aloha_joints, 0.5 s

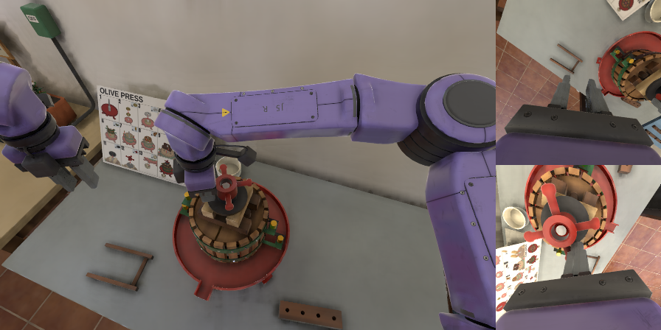R joints 110 5 81 95 80 98 137, 389 87 310, 0 -1 -100, -99 -17 0, 0. L joints 79 81 121 124 48 138 1, 390 331 363, 0 0 -100, 17 -98 0, 32. Torso joints 795. Base. Head 0 52. Camera 125 0 754, 62 0 -79, 0 -100 0
[1.387, 1.417, 2.115, 2.162, 0.833, 2.411, 0.022, 0.34, 1.928, 0.088, 1.415, 1.660, 1.393, 1.718, 2.394, 0.00, 0.795, 0.000, 0.000, 0.000, 0.001, 0.907]

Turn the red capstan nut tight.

[1.386, 1.418, 2.114, 2.161, 0.833, 2.410, 0.022, 0.34, 1.924, 0.063, 1.408, 1.605, 1.394, 1.722, 2.360, 0.00, 0.795, 0.000, 0.000, 0.000, 0.002, 0.904]
